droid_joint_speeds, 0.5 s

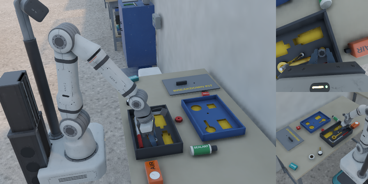R joints 18 0 141 3 24 -5, 402 -108 49, 25 -6 -97, -26 -97 0, 27. Torso joints 379. Base. Camera 255 -990 813, 9 86 -49, 99 -14 -7

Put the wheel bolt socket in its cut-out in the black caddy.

[0.00, 0.03, 0.01, 0.01, -0.05, -0.01, 0.86, 0.000, 0.000, 0.000, 0.000]
